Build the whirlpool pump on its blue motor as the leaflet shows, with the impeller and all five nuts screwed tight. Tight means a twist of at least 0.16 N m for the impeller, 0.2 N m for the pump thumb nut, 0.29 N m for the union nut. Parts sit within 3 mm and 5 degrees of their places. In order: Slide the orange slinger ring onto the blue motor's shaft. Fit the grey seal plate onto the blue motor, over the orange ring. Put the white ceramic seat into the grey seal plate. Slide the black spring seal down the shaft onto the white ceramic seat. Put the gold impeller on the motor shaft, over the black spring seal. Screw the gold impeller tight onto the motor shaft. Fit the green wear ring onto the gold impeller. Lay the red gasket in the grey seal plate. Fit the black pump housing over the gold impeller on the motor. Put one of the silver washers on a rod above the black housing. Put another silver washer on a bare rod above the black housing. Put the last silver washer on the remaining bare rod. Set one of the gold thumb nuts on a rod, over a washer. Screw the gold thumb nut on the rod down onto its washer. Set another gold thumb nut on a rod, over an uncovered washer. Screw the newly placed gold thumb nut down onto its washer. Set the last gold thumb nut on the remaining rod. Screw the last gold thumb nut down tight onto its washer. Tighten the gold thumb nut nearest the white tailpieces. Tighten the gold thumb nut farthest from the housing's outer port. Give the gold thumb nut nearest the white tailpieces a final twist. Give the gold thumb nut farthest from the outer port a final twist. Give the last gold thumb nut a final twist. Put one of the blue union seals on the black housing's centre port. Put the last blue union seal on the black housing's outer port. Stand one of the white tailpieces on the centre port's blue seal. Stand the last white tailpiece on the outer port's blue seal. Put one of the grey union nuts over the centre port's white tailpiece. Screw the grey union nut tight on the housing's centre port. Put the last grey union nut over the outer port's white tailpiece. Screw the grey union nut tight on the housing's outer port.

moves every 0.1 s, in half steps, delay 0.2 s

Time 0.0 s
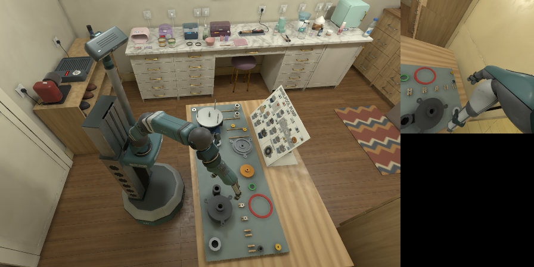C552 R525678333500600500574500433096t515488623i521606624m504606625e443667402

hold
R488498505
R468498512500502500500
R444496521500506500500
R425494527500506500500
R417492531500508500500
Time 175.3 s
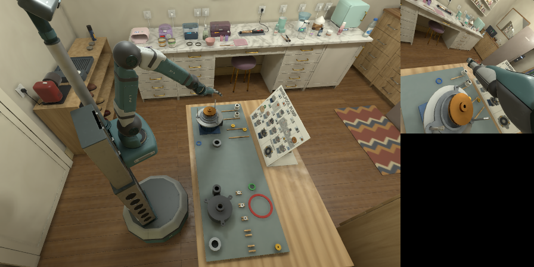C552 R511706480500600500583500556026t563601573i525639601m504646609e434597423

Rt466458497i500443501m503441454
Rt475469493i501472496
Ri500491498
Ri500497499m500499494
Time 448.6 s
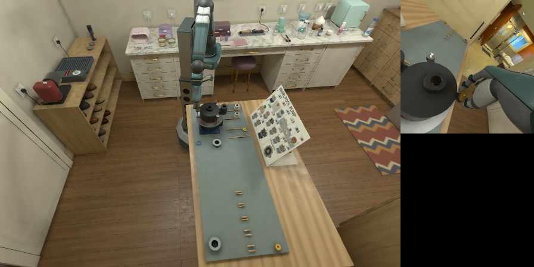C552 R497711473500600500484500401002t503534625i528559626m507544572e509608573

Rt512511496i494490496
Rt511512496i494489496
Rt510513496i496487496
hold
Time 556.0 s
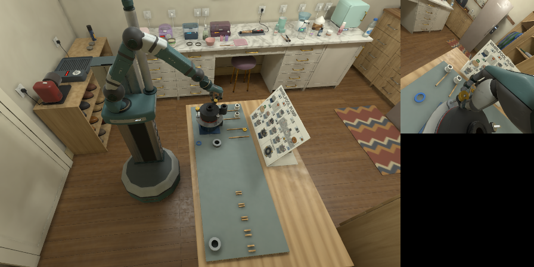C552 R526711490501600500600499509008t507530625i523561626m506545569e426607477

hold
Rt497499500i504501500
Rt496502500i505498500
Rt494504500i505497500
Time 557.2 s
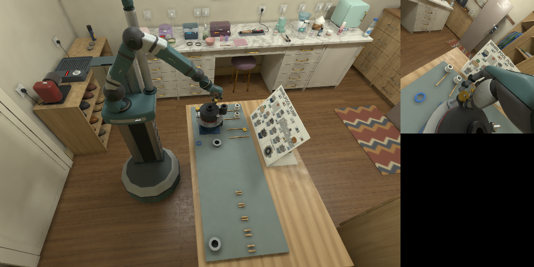C552 R526712490501600500600499509003t502534624i528557626m506545569e426607477

Ri495491496
hold
hold
hold
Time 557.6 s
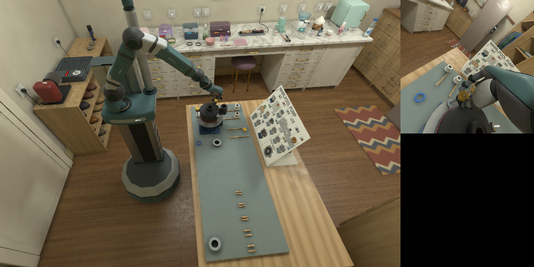C552 R526711490501600500600499509004t503533625i527558626m506545569e426607477

Ri497491497
Rt507512497i497489496
Rt502506499i499495498
Rt497500499i503501499
Rt496497500i503503500
Rt500495499i500505500
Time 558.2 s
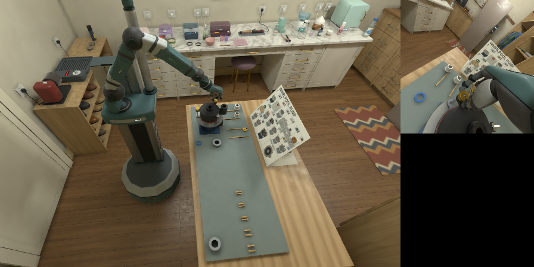C552 R526711490501600500600499509004t503533625i528559626m506545569e426607477

Rt507493500i494507501
Rt512493500i488507500
Rt513495500i488505500
Rt499501500i501500500m500500501
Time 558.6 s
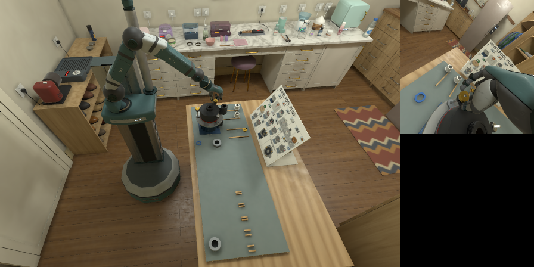C552 R526712490501600500600499509013t505527624i526565626m506545569e426607477

Rt503500500i497501500m500499504
Ri497501500m500499505
Rt505500500i496501500
Ri497500500
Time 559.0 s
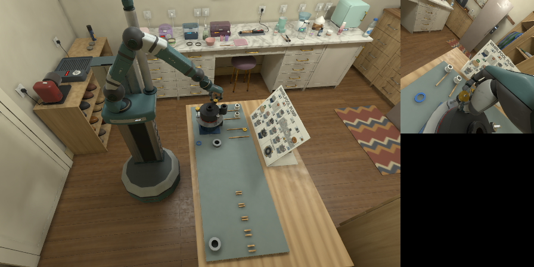C552 R526712490501600500600499509016t510525625i521568626m506545570e426607477

hold
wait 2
R500476500t500497500i500503500
R504452496
R531454481500504500500
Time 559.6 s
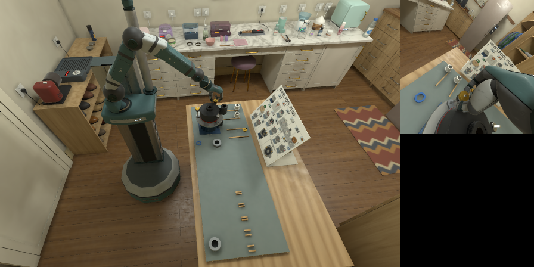C552 R526712490501600500600499509016t515525625i515569626m506544574e426607477

R562468464500508500500
R584486452500510503500
R589496450500510500500
R590500447499510499500
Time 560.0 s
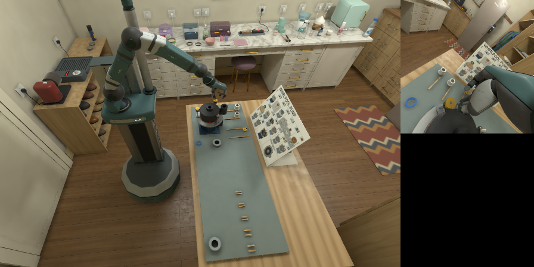C552 R533703486501600500600499506021t515522625i515571626m506544574e427608476

R588502446499508499500
R590506444499508499500
R590512447500508500500
R584528450500508497500
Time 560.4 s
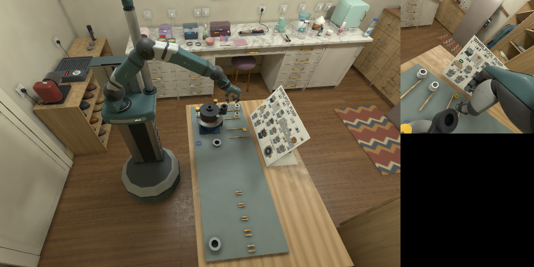C552 R552702476499600500600501500021t515522625i515572626m506544574e441619472

R575548455500506497500
R554572465499504499500
R537592478
R519602488500502497500
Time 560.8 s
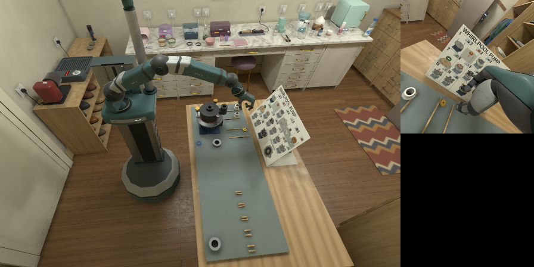C552 R570708465499600500600501494021t515522625i515572626m506544574e455639468

R506602495
R499598499
R497590500
R499568499
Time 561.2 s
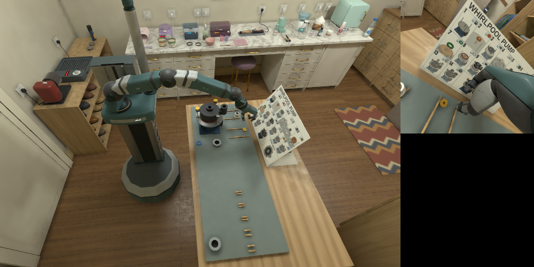C552 R575729462499600500600501493021t515522625i515572626m506544574e461654467

R500544500
R500520500
R499506501
hold
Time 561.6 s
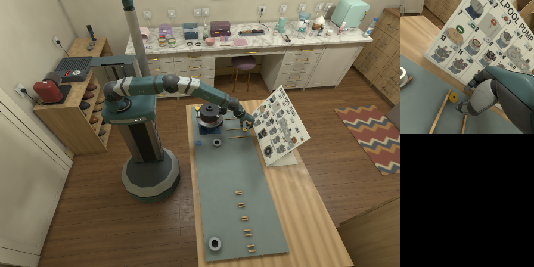C552 R575745462499600500600501493021t515522625i515572626m506544574e463662466

hold
hold
R500510508500498500500
R499522514
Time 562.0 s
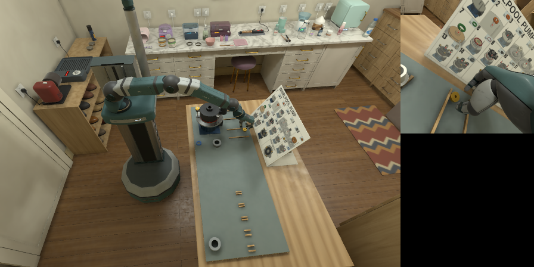C552 R575746462500600500600500493021t515522625i515572626m506544574e464662467

R501526513500498500500
R500524508
R498520504
R499516501
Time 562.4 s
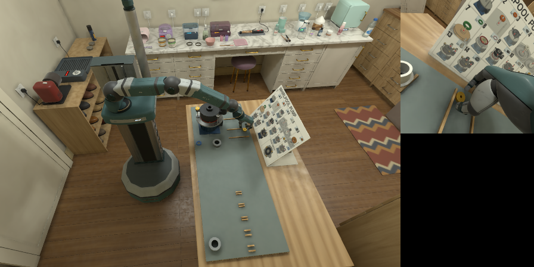C552 R575750464499600500600501494021t515522625i515572626m506544574e464665467

R500508500
hold
hold
Rt500506500i500494500
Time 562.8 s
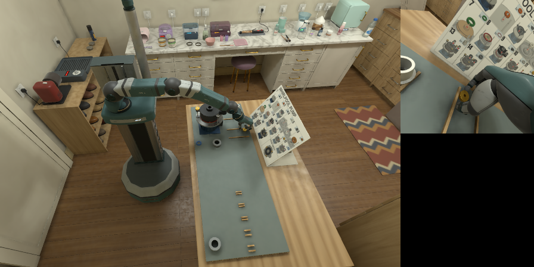C552 R575753465500600500600500494021t515522625i515571626m506544574e464667468

hold
Rt500506500i500493500
Rt500505500i500493500
Rt500505500i500495500
Rt500502499i500495498
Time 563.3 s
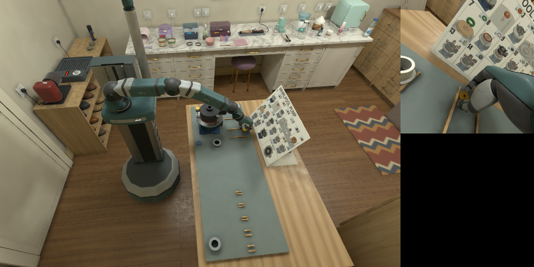C552 R575753465500600500600500494013t515527625i515567626m506544574e464667468

Rt501507498i502490497m500500498
Rt501512496i502486495m500500497
Rt501514496i502487496m500500497
Rt501515496i502487496m500500497
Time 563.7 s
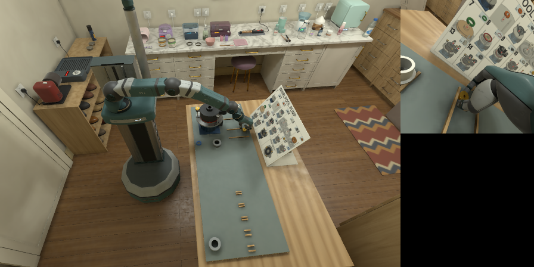C552 R575753465500600500600500494011t515528625i515564626m506544573e464667468

Rm500500497
Rt501514496m500500497
Rm500500497
R500496500
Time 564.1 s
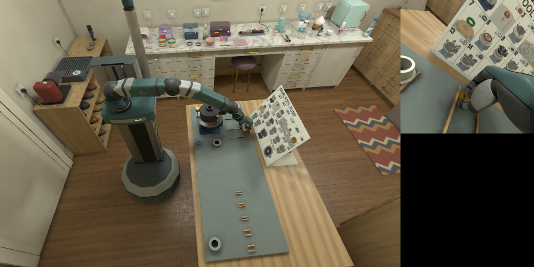C552 R575753465500600500600500494010t515528624i515563625m506544569e464667468

R500474500m500500497
R499448501
R494420500m500500497
R489402499
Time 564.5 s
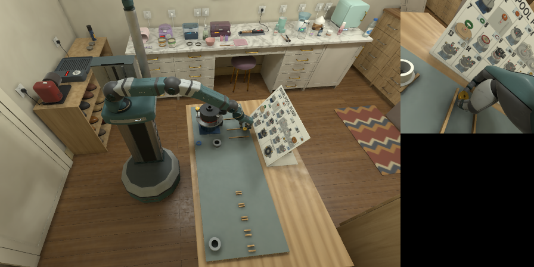C552 R575749465500600500600500494010t515529624i515563625m506544566e464666468

R468400497
R445408493500502500500
R425418491
R416430489500502503500
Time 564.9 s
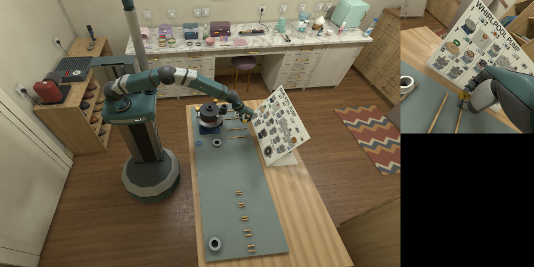C552 R570729464500600500600500494010t515529624i515563625m507544564e460649468

R410436489500502503500t502514496m500501499
R409438488501504501500
R407438489
R407442489500504503500
